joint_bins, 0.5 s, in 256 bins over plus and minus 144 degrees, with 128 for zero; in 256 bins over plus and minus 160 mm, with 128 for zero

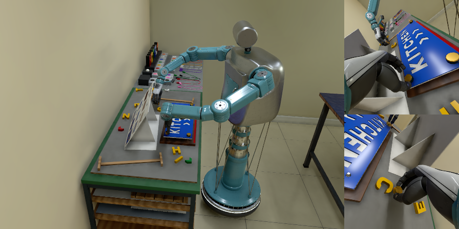R joints 79 53 -96 75 112 -38 -45, 551 -295 890, 1 -1 -100, 62 79 0, 20, tips 16 29 124, 24 63 125, 6 63 125. L joints 72 23 -71 55 105 -71 -74, 549 113 921, -1 -4 -100, 9 100 -4, 40, tips 15 -19 124, 24 -74 125, 7 -75 125. Torso joints 352. Base. Camera 811 1461 1820, -18 -85 -50, -98 19 2

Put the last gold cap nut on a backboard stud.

132 138 124 148 126 126 126 13 128 128 128 128 128 128 128 128 128 128 128 128 128 128 128 128 108 128 128 128 128 128 128 128 128 128 127 128 128 128
